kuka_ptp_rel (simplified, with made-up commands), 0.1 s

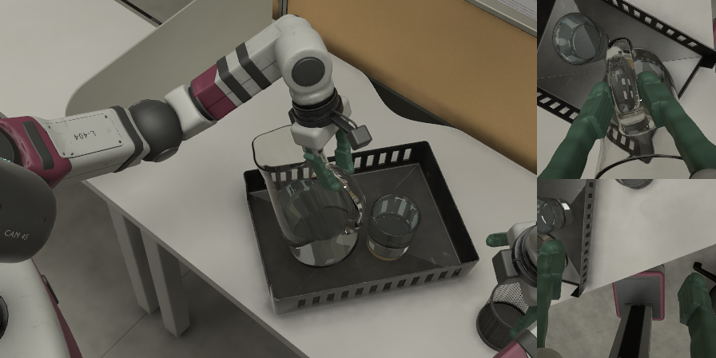R joints 73 22 46 -149 109 -149, 610 -142 329, 15 18 -97, -34 -91 -22, 100. L joints 49 23 74 -138 108 -48, 547 148 243, 16 -31 -94, -90 -44 -1, 22. Torso joints 823. Camera 152 -334 1106, 28 49 -82, 88 -48 2

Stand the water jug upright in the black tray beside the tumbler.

R: PTP_REL {A1 0.25, A2 -0.13, A3 -0.54, A4 -0.16, A5 -0.24, A6 -0.11}
L: PTP_REL {A1 0.78, A2 -1.60, A3 -2.33, A4 -1.91, A5 -1.33, A6 -0.80}
L: GRIP(0.0)
